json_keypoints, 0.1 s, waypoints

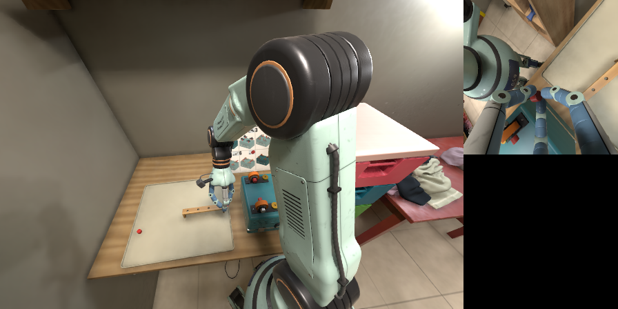R 282 16 231, -42 29 -86, 82 -28 -49, 12, tips 0 -17 147, 8 4 144, -13 8 147. Base. Camera 38 160 757, 58 -44 -69, -60 -80 0
{"arm": {"points": [331.9, -18.4, 334.5, 268.7, 20.3, 238.7, 295.0, 11.3, 223.1], "thumb": [0.0, -16.9, 146.8], "index": [8.1, 4.4, 144.3], "middle": [-13.3, 8.5, 146.7]}, "base": [0.0, 0.0, 0.000]}

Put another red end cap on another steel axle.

{"arm": {"points": [296.7, -80.7, 358.4, 255.1, -49.4, 249.8, 266.6, -64.3, 243.0], "thumb": [0.0, -11.3, 144.4], "index": [8.0, 4.3, 144.3], "middle": [-8.8, 1.4, 143.5]}, "base": [-0.6, -0.3, 0.000]}
